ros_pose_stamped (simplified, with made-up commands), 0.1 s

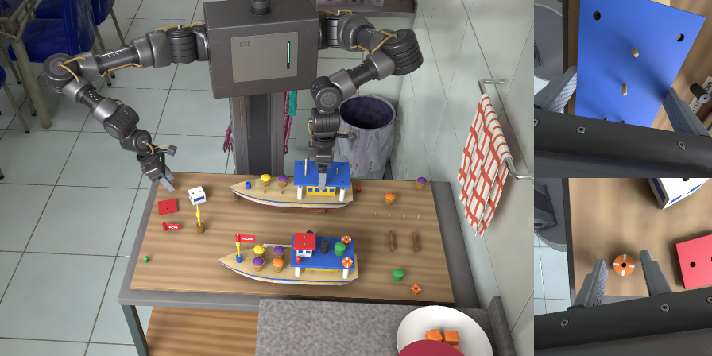R 339 -350 34, 0 39 -92, 100 -1 0, 42. L 481 118 133, 1 1 -100, 98 -22 0, 103. Base. Camera 1683 -233 1328, -71 11 -70, 16 99 -1
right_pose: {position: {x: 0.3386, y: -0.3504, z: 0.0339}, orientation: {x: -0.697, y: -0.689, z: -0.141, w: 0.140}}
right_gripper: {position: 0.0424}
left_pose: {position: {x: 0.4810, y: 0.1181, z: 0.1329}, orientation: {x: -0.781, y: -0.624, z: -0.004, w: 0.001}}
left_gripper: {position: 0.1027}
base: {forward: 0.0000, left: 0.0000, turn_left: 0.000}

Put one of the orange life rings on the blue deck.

right_pose: {position: {x: 0.3387, y: -0.3506, z: 0.0287}, orientation: {x: -0.697, y: -0.689, z: -0.142, w: 0.140}}
right_gripper: {position: 0.0023}
left_pose: {position: {x: 0.4811, y: 0.1179, z: 0.1297}, orientation: {x: -0.781, y: -0.624, z: -0.005, w: 0.001}}
left_gripper: {position: 0.0928}
